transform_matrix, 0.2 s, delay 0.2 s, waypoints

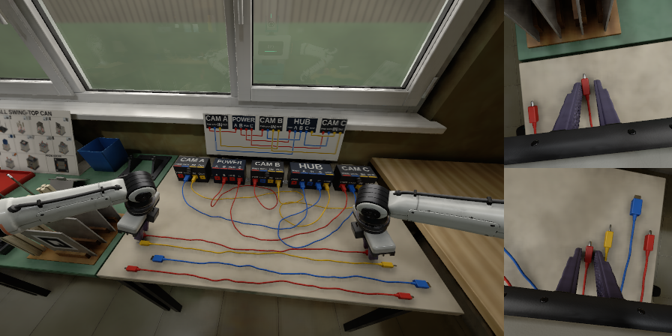R 420 -344 20, 1 -39 -92, -100 -2 0, 23. L 416 411 20, 0 40 -92, 100 0 0, 23. Base. Camera 155 7 562, 76 7 -65, 9 -100 0
right matrix: 0.017 -1.000 0.007 0.420 -0.921 -0.018 -0.390 -0.344 0.390 0.000 -0.921 0.020; gripper: 0.023
left matrix: -0.003 1.000 -0.003 0.416 0.918 0.004 0.396 0.411 0.396 -0.001 -0.918 0.020; gripper: 0.023
base: 0.000 0.000 0.000

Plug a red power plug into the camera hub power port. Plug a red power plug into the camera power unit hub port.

right matrix: 0.020 -1.000 0.009 0.419 -0.921 -0.021 -0.389 -0.344 0.389 0.000 -0.921 0.020; gripper: 0.000
left matrix: -0.010 1.000 -0.004 0.415 0.921 0.011 0.389 0.411 0.389 0.000 -0.921 0.020; gripper: 0.000
